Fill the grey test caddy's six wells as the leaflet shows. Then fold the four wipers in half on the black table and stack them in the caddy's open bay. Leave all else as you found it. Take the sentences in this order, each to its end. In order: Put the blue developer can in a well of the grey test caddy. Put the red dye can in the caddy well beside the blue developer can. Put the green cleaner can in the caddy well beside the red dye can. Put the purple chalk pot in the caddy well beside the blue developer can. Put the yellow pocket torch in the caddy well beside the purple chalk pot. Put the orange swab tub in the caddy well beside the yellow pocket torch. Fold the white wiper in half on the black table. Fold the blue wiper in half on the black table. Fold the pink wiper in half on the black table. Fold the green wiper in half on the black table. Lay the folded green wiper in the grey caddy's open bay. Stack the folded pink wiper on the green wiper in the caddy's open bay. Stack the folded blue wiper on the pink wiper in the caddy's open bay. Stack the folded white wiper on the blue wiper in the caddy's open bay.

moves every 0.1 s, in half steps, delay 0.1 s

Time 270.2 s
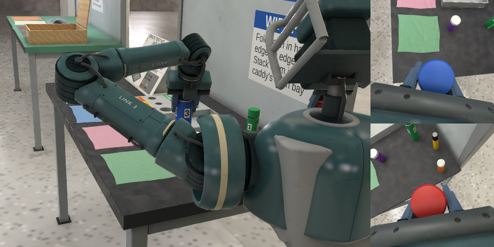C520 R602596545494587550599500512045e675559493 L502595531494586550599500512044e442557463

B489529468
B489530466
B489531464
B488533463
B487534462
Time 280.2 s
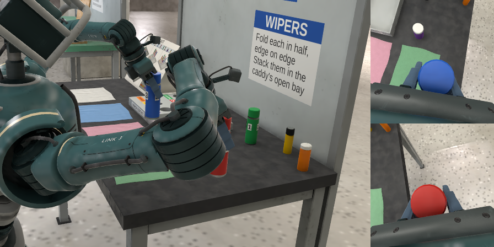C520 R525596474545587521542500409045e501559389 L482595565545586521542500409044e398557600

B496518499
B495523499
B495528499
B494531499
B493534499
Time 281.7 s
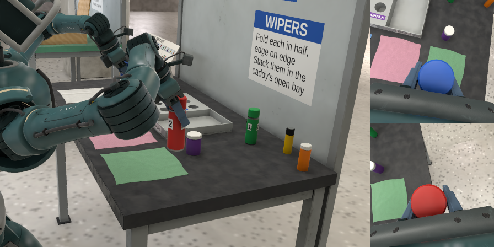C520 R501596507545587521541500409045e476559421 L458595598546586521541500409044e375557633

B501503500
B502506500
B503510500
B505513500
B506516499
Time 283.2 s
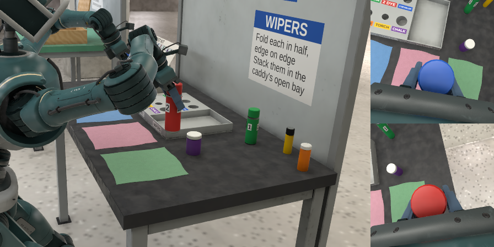C520 R498596543546587521541500409045e473559458 L455595635546586521541500409044e372557670

B514538500
B514539499
B515540499
B515539500
B514539500
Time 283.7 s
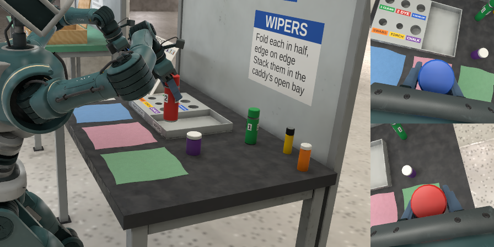C520 R496596563546587521541500409045e471559476 L454595655546586521541500409044e371557688

B514539500
B514538500
B514537500
B513536500
B512534500
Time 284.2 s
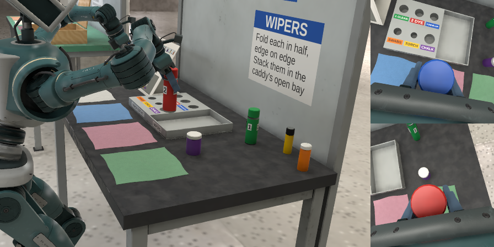C520 R495596588545587521541500409045e470559502 L452595679546587521541500409044e369557714

B512532500
B511530500
B510528500
B509526499
B509523499
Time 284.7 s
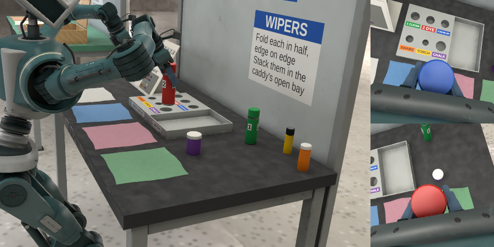C520 R493596605546587520541500409045e468559519 L451595696546586521541500409044e367557731

B508520500
B506517500
B505515500
B504512500
B503508500
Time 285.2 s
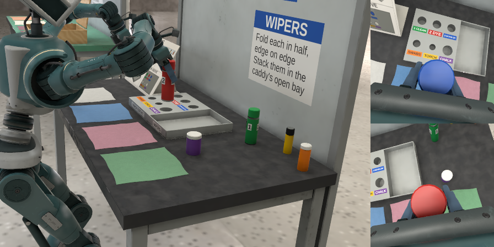C520 R492596614546587520541500409045e467559529 L450595706546586521541500409044e367557741

B502505500
hold
hold
hold
L502500499
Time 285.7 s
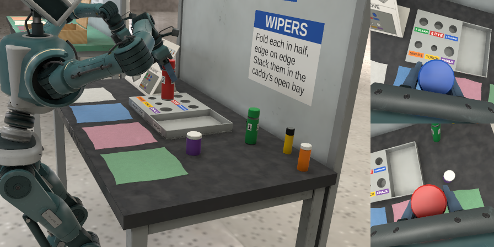C520 R492596615546587520541500409045e467559530 L450595707546586521541500409044e367557742

L510504503
L521508504500502500500
L537516506500504500500
L551520509500504500500
L560526510500504500500
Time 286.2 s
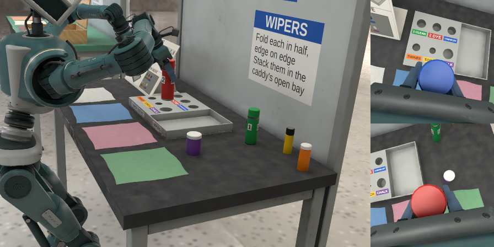C520 R492596615546587520541500409045e467559530 L458599708546587519539500408044e372558742

L563528511500504500500
L565528512500506500500
L567526512501506497500e543504489
L567528512501506497500
L565528512500506500500
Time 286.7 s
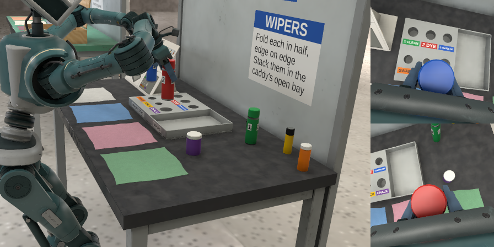C520 R492596615546587520541500409045e467559530 L476607711547586518535500406044e385560739

L565528512500506500500
L567526512
L567526512499504498500
L567528512499506498500
L564530513500506500500
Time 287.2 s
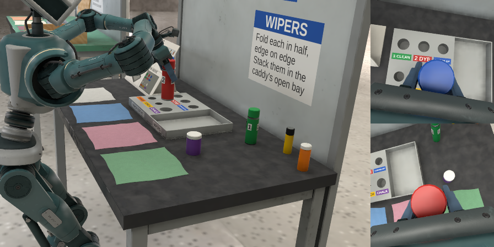C520 R492596615546587520541500409045e467559530 L494615715548587515530500405044e398565734

L560532515
L554532517
L547532520
L535524516
L523516510
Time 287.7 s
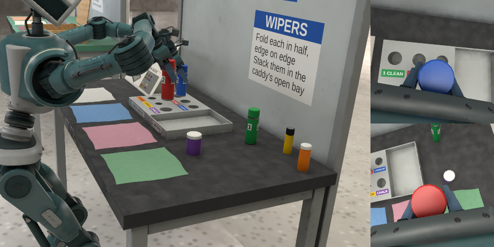C520 R492596615546587520541500409045e467559530 L507624719548587514529500404044e407571729

L510506504
hold
hold
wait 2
L505500496
L510500492
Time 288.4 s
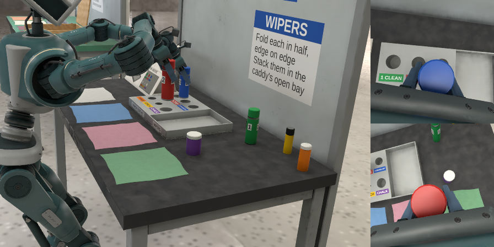C520 R492596615546587520541500409045e467559530 L509625720548587514529500404044e409573728

L516502485
L523502482
L528504478
L527504476
L527506476
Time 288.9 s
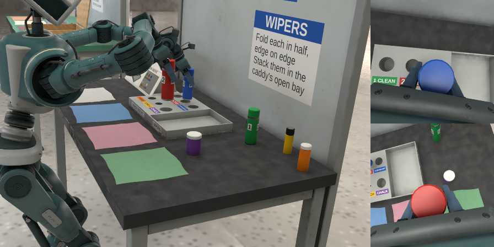C520 R492596615546587520541500409045e467559530 L515626715548587514529500404044e416574722

L526506479
L519512484
L513516490
L505518496
L500514500
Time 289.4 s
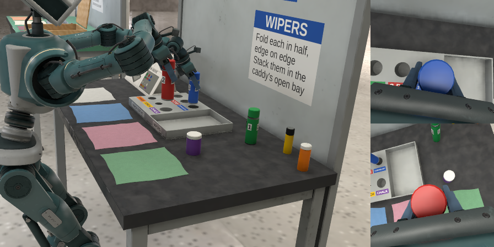C520 R492596615546587520541500409045e467559530 L520630711548587514529500404044e420577717

hold
L500500500
hold
hold
L498500501
L499504503
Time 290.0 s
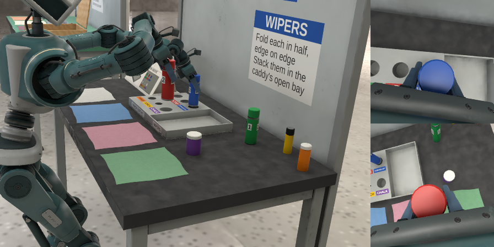C520 R492596615546587520541500409045e467559530 L520631711548587514529500404044e420577717

L499508503
L498512501
L498514501
L500514500
L500512500
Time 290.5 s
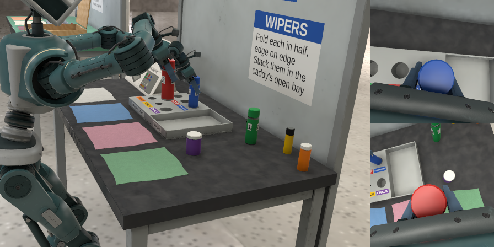C520 R492596615546587520541500409045e467559530 L520634712548586515529500404044e420579717

L499506498
hold
hold
hold
L500502500
L500506500
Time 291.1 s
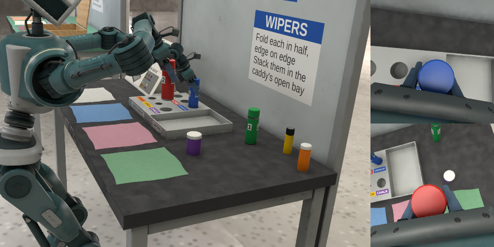C520 R492596615546587520541500409045e467559530 L520636711548586515529500404044e420579717

L500512500
L498514501
L498516501
L500516500
L500514500
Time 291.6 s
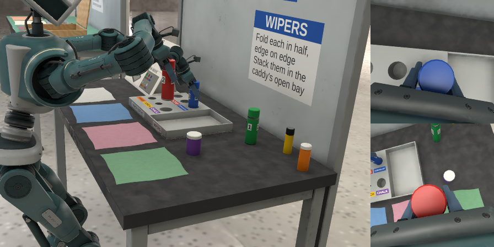C520 R492596615546587520541500409045e467559530 L520639711548586515529500404044e420581717

L499508498
hold
L500500500
hold
hold
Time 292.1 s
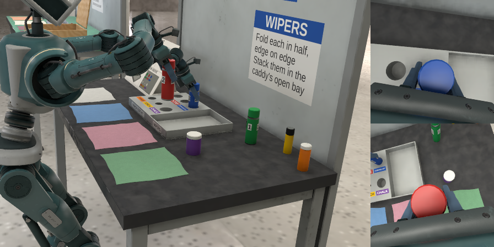C520 R492596615546587521541500409045e467559530 L520641711548587514529500404044e421582717

L500500500500500500521
hold
hold
hold
hold
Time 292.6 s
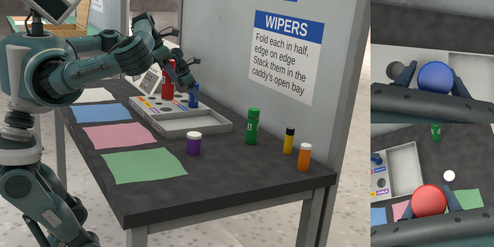C520 R492596615546587520541500409045e467559530 L520641711548587514529500404065e421582717

hold
hold
hold
L493490499
L486478497e489476511
L478460494
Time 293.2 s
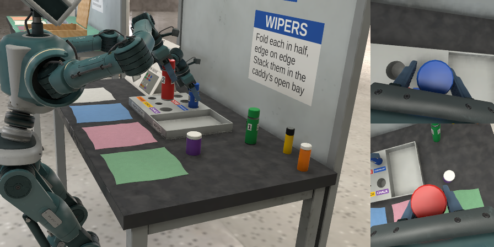C520 R492596615545587520541500409045e467559530 L519640711548587514529500404065e420580718

L470446491
L463436489
L459436489
L451442490
L445450492
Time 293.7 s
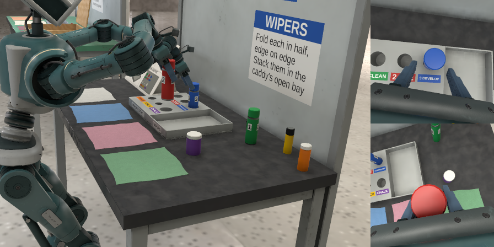C520 R492596615546587521541500409045e467559530 L510624709548586514529500404065e411569725

L438460495500498500500
L430470498500496500500
L424476499500494500500
L422478499500494500500
L422480499499494503500
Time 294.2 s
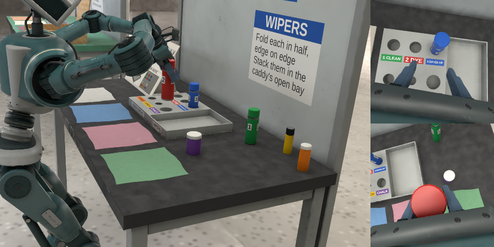C520 R492596615545587521541500409045e467559530 L492615708548586516532500405065e397563734

L422480499499496503500e443482523
L422480499500496500500
L422480499500494500500
L422480499
L422480499499496503500
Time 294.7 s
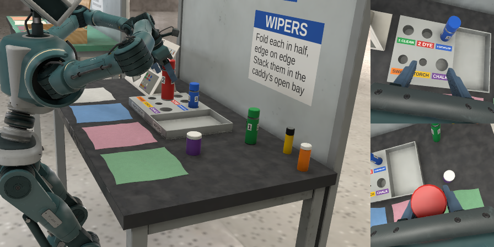C520 R492596615546587521541500409045e467559530 L470609707547586518536500407065e380560740

L422480499501494502500
L424480499500494500500
L428482497500496500500e444500510
L435482498501496502500
L450486499499496503500
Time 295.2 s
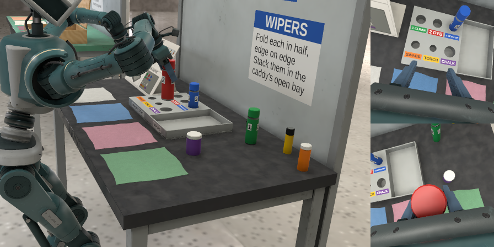C520 R492596615546587521541500409045e467559530 L450604707547586520540500408065e365560744

L468492500
L485498500
L496500500
hold
hold
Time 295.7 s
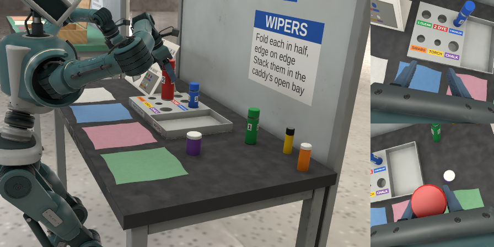C520 R492596615546587520541500409045e467559530 L444602707546587520541500409065e362561744

B500501500
B500504500
B500508500
L499500503 B500513500
B500517500
B500521500
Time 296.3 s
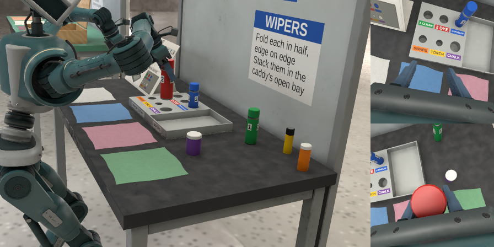C520 R491596619545587521541500409045e465559535 L442602711545587521541500409065e360561749

B500524500
B500528500
B500530500
B500533500
B500535500
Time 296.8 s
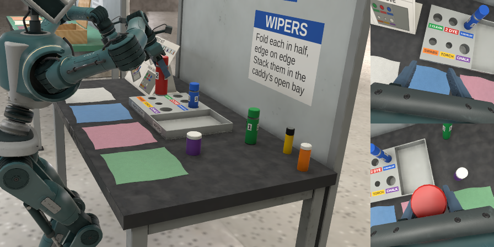C520 R485596632546587521541500409045e459559549 L436602724545587520541500409065e353561763

B500537500
B500537500
B500537500
B500538500
B500538500
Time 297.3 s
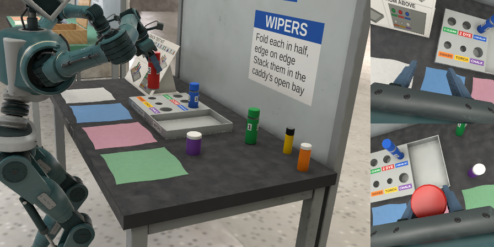C520 R476596651546587520541500409045e451559567 L428602742545587520541500409065e345561782

B501537500
B501535500
B500533500
B500530500
B500528499
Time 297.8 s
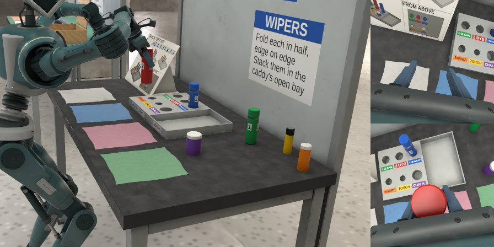C520 R469596668546587520541500409045e443559584 L420602760545587520541500409065e337561799

B500525499
B500521500
B500517501
B500513500
B500508500
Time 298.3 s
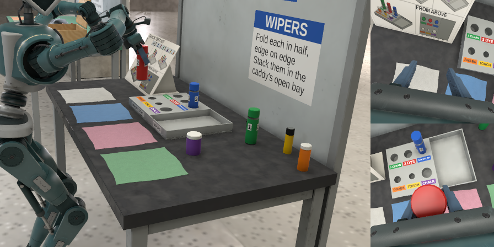C520 R464596678546587520541500409045e439559593 L416602770546587520541500409065e333561807

B500504500
hold
hold
hold
hold
R506504509
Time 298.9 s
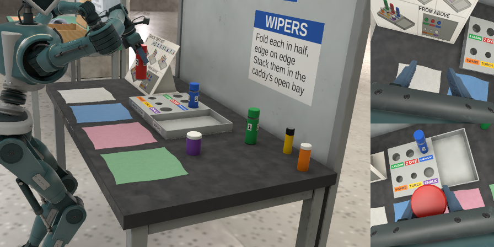C520 R463596680546587520541500409045e438559595 L415602772545587520541500409065e333561809

R513508521
R525516535
R531522546500498500500
R537526554
R541528559500498500500
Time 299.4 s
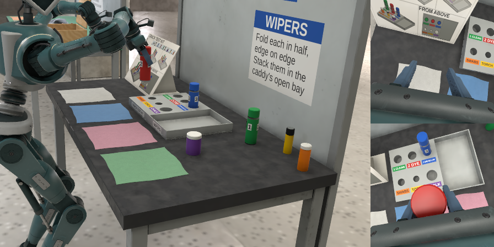C520 R468599687545587521541500409045e442559601 L415602772545587520541500409065e333561809

R542528561
R541528559502498499500
R541528559
R542528561502498499500e513504559
R542528561e511506560
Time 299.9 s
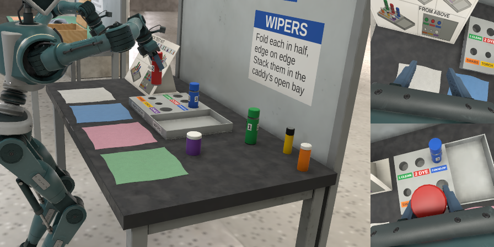C520 R481608705545587521543500410045e448562620 L415602772545587520541500409065e333561809

R541526559500498500500
R541528559500498500500
R543528558
R545532553501498497500
R547534548
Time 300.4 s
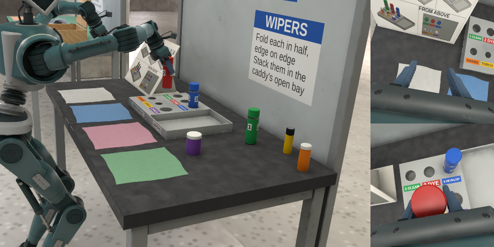C520 R492616720544587522544500410045e451567637 L415602772545587520541500409065e333561809

R551536542
R555538534
R553540528
R548536524
R537526517
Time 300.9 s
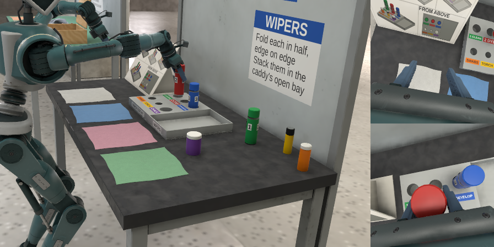C520 R506627730545587522544500410045e450576651 L415602772545587520541500409065e333561809

R524516512
R513506506
R504500500
hold
hold
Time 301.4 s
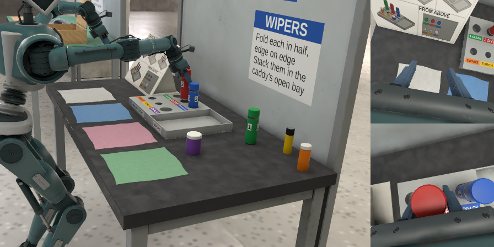C520 R511631732545586522544500410045e450578654 L415602772545587520541500409065e333561809

R502500499
R502502499
R502508499
R504510498
R504514498
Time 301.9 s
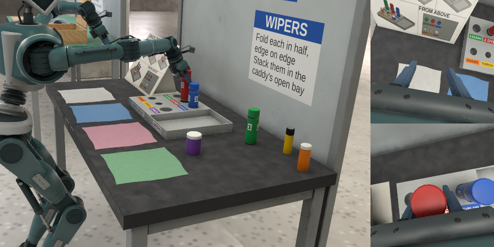C520 R512632732545586522544500410045e450579655 L415602772545587520541500409065e333561809

R502514499
R500514500
R500512500
R498508501
R498506501
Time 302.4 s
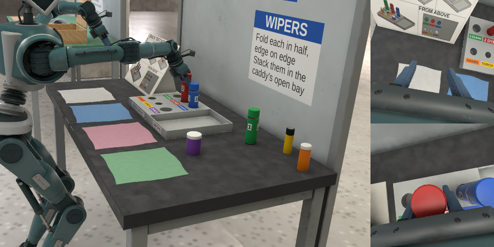C520 R512636732545586522545500410045e450581655 L415602772545587520541500409065e333561809

R499502498
hold
hold
hold
R500502500
R500504500
